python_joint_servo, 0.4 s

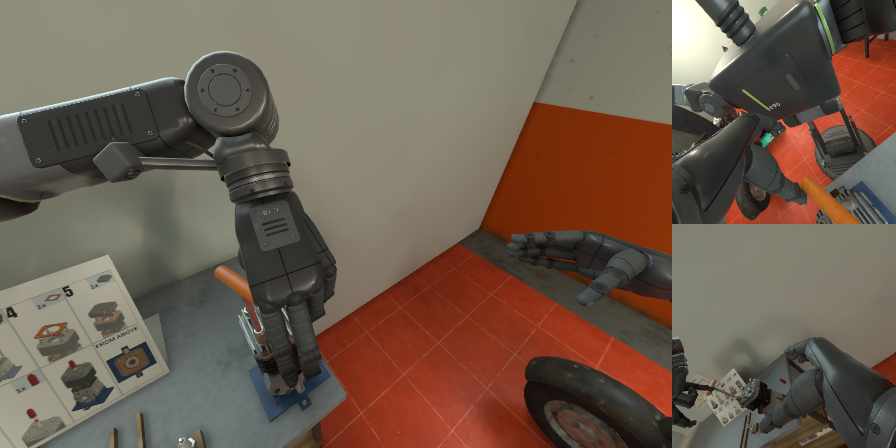R joints 25 127 -62 118 34 60 137, 279 -353 371, 1 98 -17, 100 -2 -6, 96, tips 15 -12 123, 21 106 124, 4 106 125, -13 107 122, -28 104 102. L joints 110 23 -82 105 147 -90 -73, 239 19 384, 0 0 -100, 95 31 0, 94, tips 15 8 124, 24 -102 125, 6 -102 125, -10 -41 66, -22 -39 59. Torso joints 382. Base. Camera 76 -16 638, 79 -12 -61, -15 -99 0
right.servo_j([0.444, 2.223, -1.078, 2.058, 0.585, 1.049, 2.388])
right.gripper.move(0.096)
right.move_thumb(0.015, -0.012, 0.123)
right.move_index(0.021, 0.106, 0.124)
right.move_middle(0.004, 0.106, 0.125)
right.move_ring(-0.013, 0.107, 0.122)
right.move_little(-0.028, 0.104, 0.102)
left.servo_j([1.913, 0.400, -1.426, 1.835, 2.574, -1.575, -1.277])
left.gripper.move(0.094)
left.move_thumb(0.015, 0.008, 0.124)
left.move_index(0.024, -0.102, 0.125)
left.move_middle(0.006, -0.102, 0.125)
left.move_ring(-0.010, -0.041, 0.066)
left.move_little(-0.022, -0.039, 0.059)
torso.move(0.382)
base.move(0.000, 0.000, 0.000)

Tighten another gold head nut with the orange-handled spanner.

left.servo_j([1.939, 0.393, -1.397, 1.800, 2.604, -1.607, -1.255])
left.gripper.move(0.068)
left.move_thumb(0.015, -0.006, 0.125)
left.move_index(0.024, -0.087, 0.126)
left.move_middle(0.006, -0.087, 0.125)
left.move_ring(-0.010, -0.040, 0.065)
left.move_little(-0.021, -0.040, 0.059)
